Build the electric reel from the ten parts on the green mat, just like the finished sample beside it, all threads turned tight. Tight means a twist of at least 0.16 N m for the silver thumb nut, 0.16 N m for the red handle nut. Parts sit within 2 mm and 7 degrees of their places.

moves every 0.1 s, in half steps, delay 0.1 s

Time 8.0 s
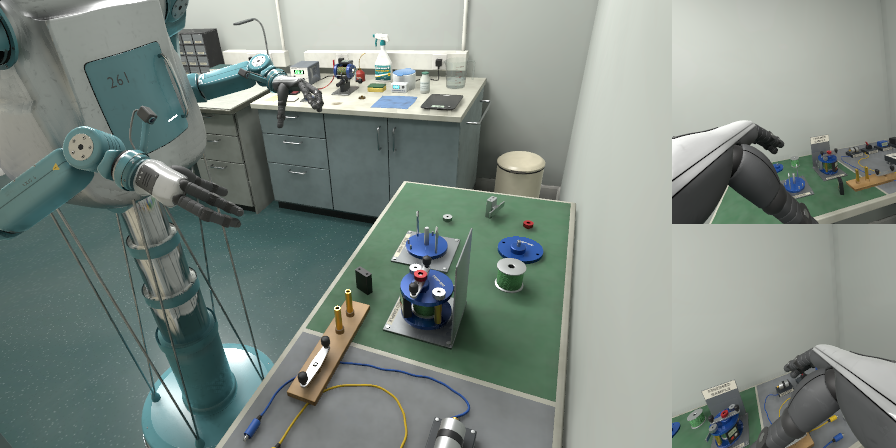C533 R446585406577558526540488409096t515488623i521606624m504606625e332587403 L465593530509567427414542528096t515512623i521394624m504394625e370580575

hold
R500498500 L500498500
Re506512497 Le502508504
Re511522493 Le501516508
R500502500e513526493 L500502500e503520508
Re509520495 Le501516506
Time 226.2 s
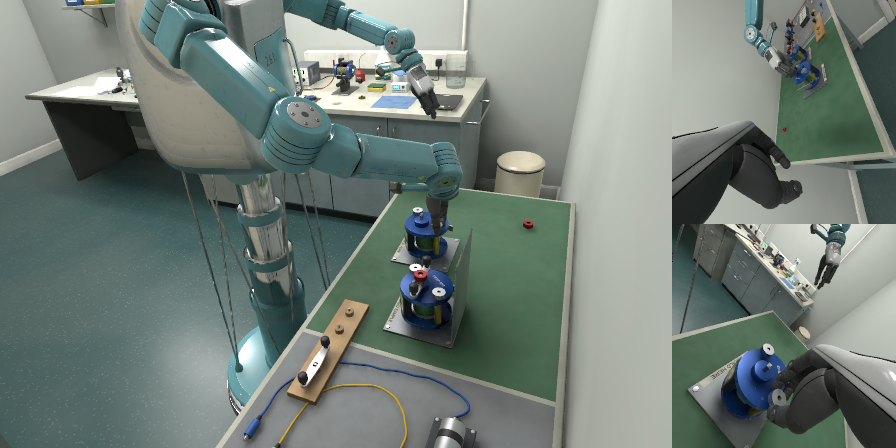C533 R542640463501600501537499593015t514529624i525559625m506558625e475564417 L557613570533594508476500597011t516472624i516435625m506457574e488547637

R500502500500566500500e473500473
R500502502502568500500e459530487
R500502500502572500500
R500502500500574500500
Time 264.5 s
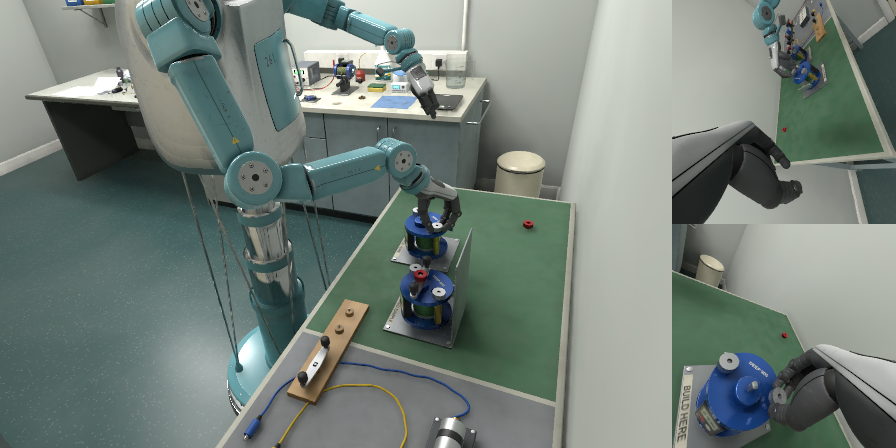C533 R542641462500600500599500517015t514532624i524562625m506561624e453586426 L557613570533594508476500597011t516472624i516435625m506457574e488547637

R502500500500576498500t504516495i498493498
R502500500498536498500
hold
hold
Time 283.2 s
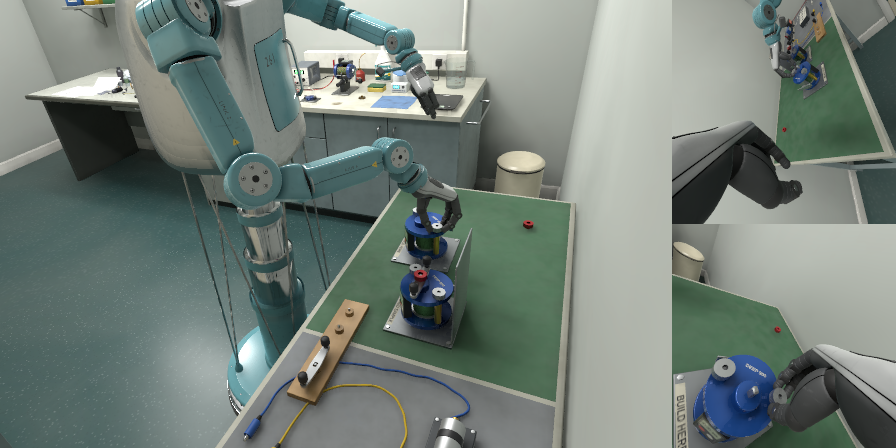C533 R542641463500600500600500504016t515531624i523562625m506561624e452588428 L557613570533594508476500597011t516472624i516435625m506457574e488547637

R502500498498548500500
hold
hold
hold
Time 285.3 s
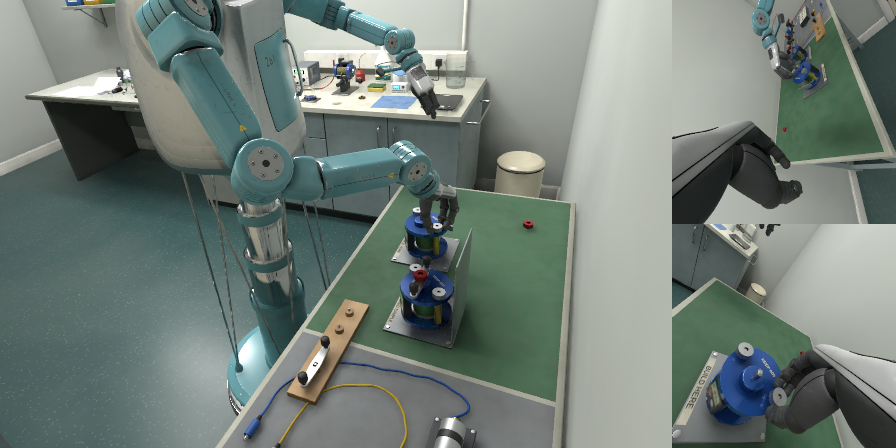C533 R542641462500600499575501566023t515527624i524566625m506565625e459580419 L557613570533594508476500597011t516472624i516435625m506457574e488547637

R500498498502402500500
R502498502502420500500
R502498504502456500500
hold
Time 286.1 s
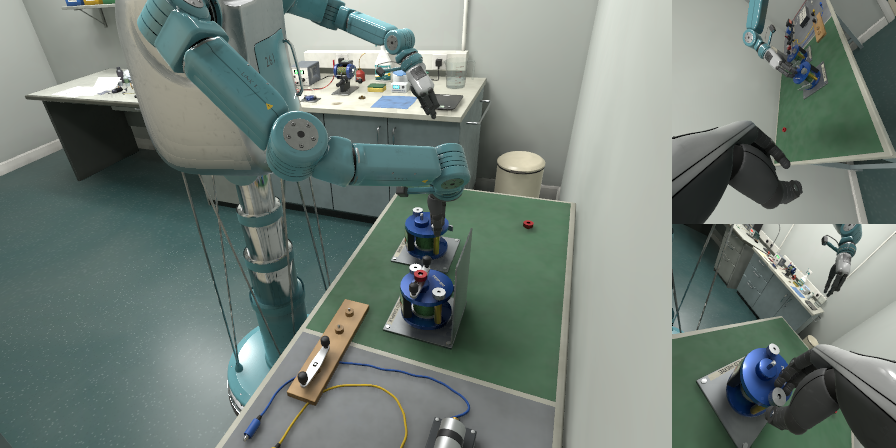C533 R542641462500600500521500598026t515526624i524568625m506567625e474572425 L557613570533594508476500597011t516472624i516435625m506457574e488547637

Rt500507500i500492500m500493500
Rt500504500i500496500m500497500
R498500500500504500500t500509498i500496499m500495499
R500502500500506500500t501516495i499493497m500493497
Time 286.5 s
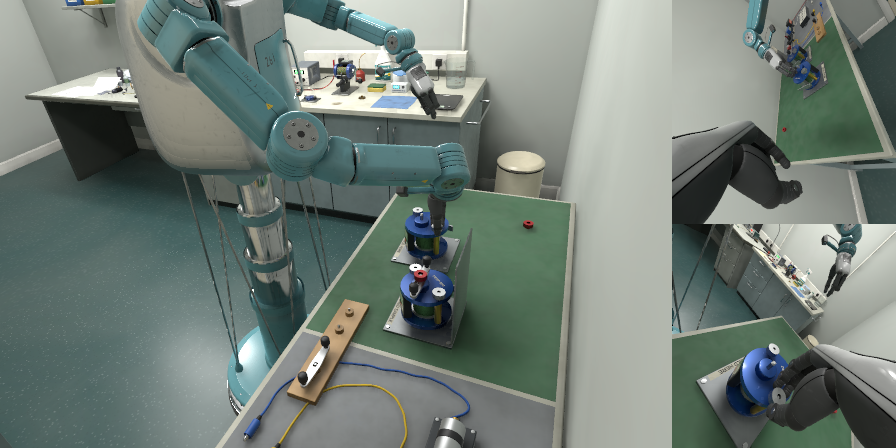C533 R542641462500600500521500598019t515530624i524564626m506563625e474572425 L557613570533594508476500597011t516472624i516435625m506457574e488547637

R500502500500510500500t502522492i498489496m500490495
R500502500500518500500t502518494i498491497m500492496
R500502500498548500500t502517494m499493497
R500502500498580500500t503516495e437528467
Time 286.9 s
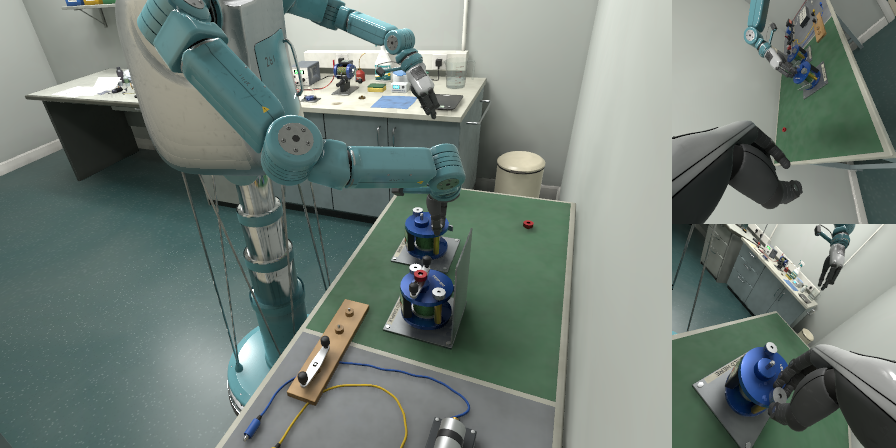C533 R542641462500600500533500594015t514532624i524563625m507562624e472573424 L557613570533594508476500597011t516472624i516435625m506457574e488547637

R500500502500596498500t503519494i499489497m499492497e423546489
R500500500502598498500t504522492i498488496m500491496
R502502500502600498500t504524491i498487496m500490496e438554535
R502502500500602498500
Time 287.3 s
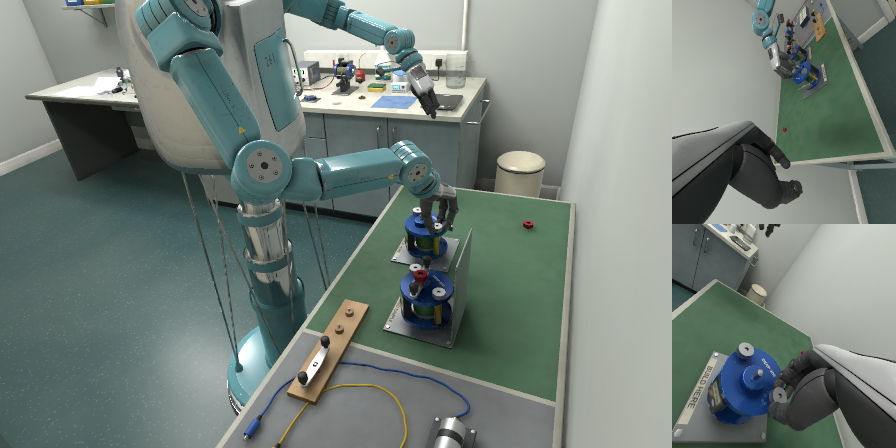C533 R542641462499600500585501553015t515532624i524563625m506561624e459581421 L557613570533594508476500597011t516472624i516435625m506457574e488547637

R502500500500580498500
R502500498498540498500t504525490
hold
hold
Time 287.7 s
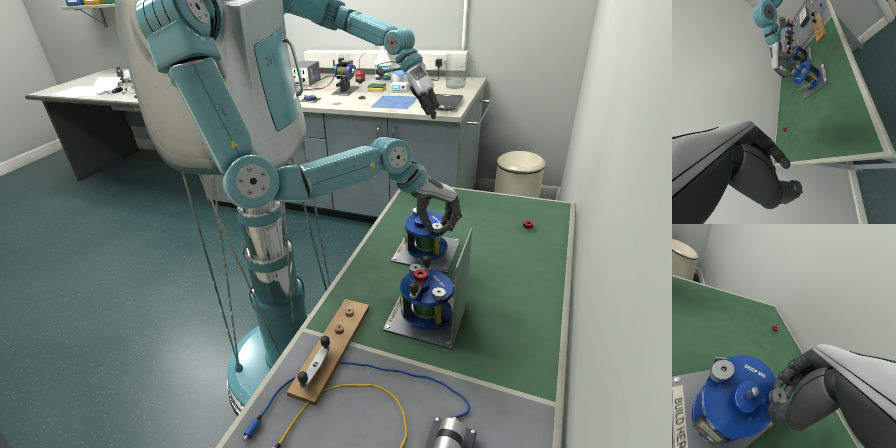C533 R542641462501600500600499510014t515532624i524562625m506561624e451589430 L557613570533594508476500597011t516472624i516435625m506457574e488547637

R504500498500506500500
R504500500500540500500
R504500500500570500500
R504500500500556500500
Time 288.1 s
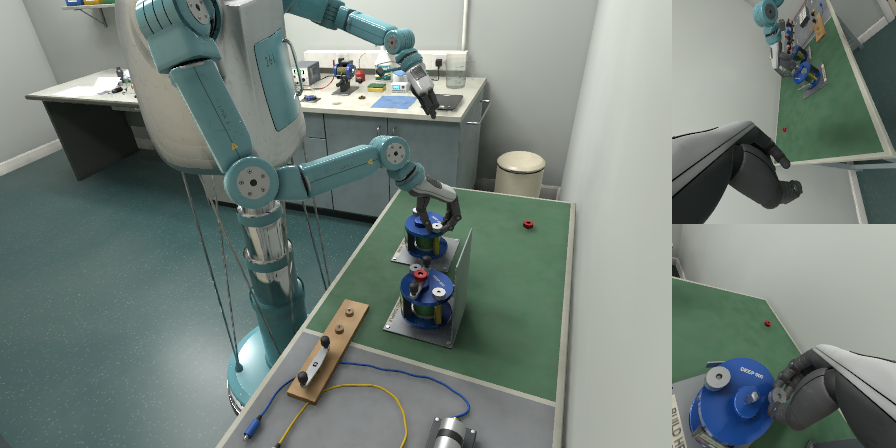C533 R542641462500600500600500491014t515532624i524562625m506560624e450591434 L557613570534594508476500597011t516472624i516435625m506457574e488547637

hold
hold
hold
R500500500500500500500
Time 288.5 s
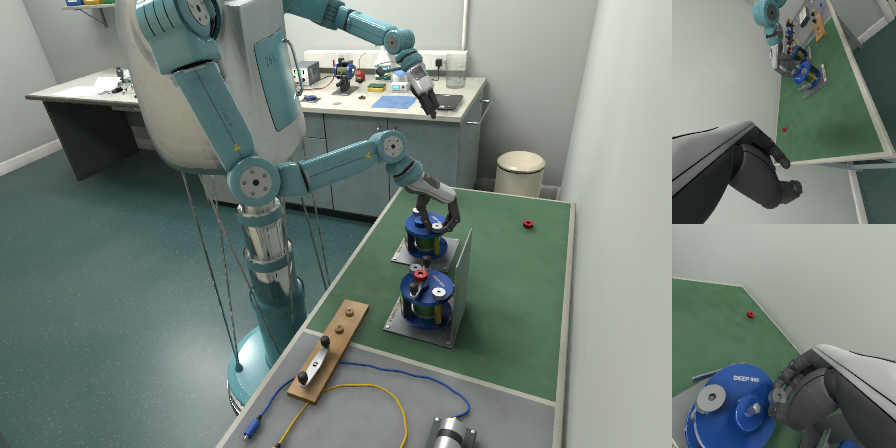C533 R542641462500600500597500474014t514532624i524562625m506560624e450593442 L557613570534594508476500597011t516472624i516435625m506457574e488547637

hold
hold
hold
R500500500t506525490
hold
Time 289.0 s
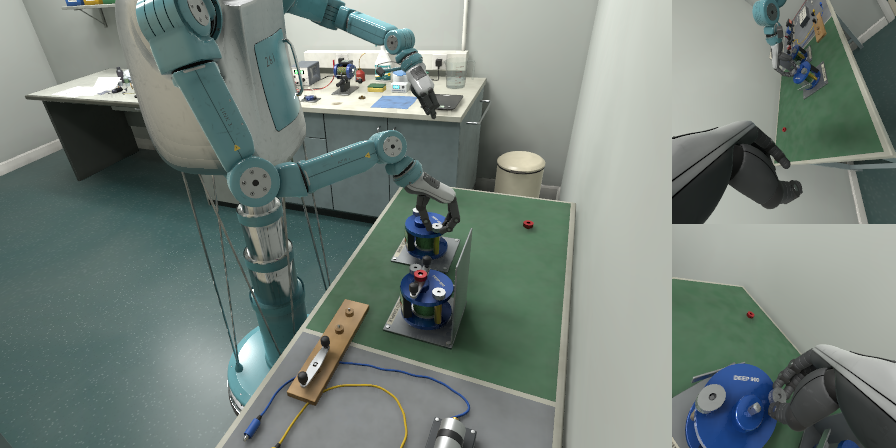C533 R542641462501600500597500474014t514532624i524562625m506561624e449593442 L557613570533594508476500597011t516472624i516435625m506457574e488547637

hold
hold
R502500500500498500500t503518494i498490497m500494498
R504500498498494500500t501505498i499497499m500498499
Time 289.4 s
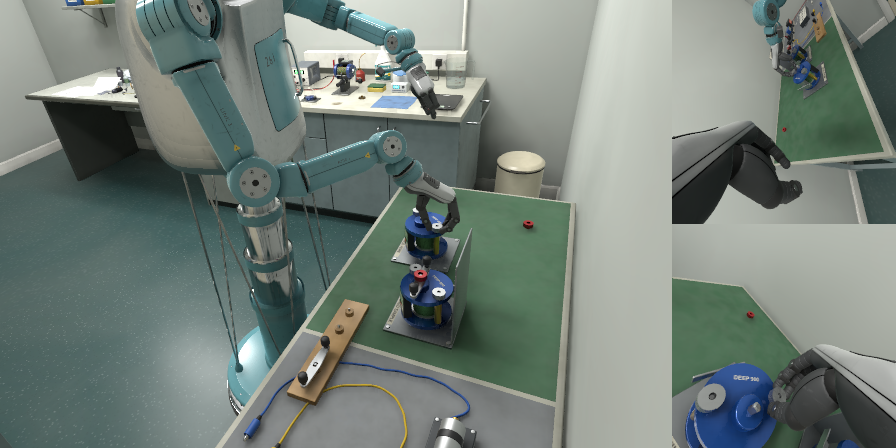C533 R542641462500600500597500474014t515532624i524563625m506561624e449593441 L557613570533594508476500597011t516472624i516435625m506457574e488547637

R504500498498484500500t500499500i500501500m500501500
R504500500500470500500t500499500i500502500m500502500
R502500500500440500500t500499500i500502500m500503500
R502500500500414502500t500499500i500503500m500503500
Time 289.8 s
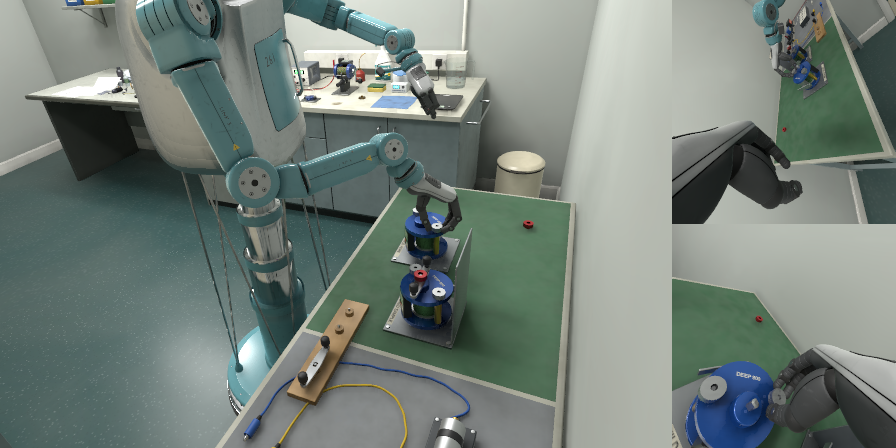C533 R542641463501600500600499491019t516529624i524564625m506562624e450592438 L557613570533594508476500597011t516472624i516435625m506457574e488547637

R500500498500400502500t500498500i500503500m500503500
R500500498502398500500t499498499
R500500496502400500500
R500498496502402500500t500499500m500501500
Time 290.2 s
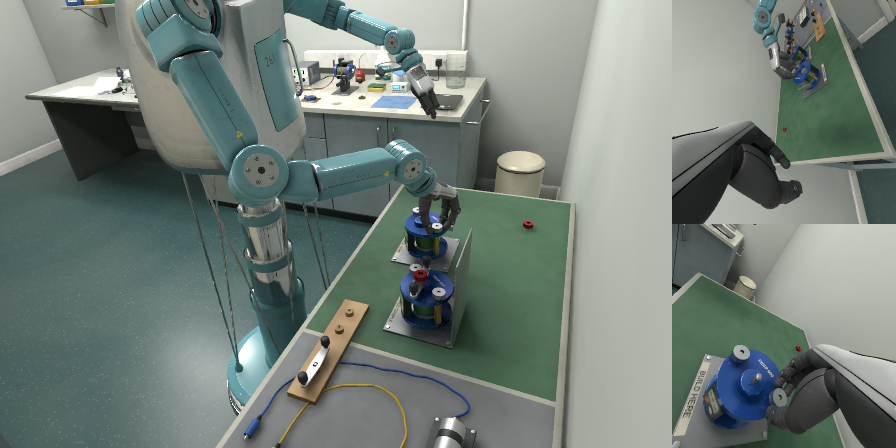C533 R542641462500600499581500558024t515527624i524567625m506565624e457583422 L557613570533594508476500597011t516472624i516435625m506457574e488547637

R500498498500402500500m500502501
R500498502502404500500
R500498502502436500500
R502498502502474500500m501501500
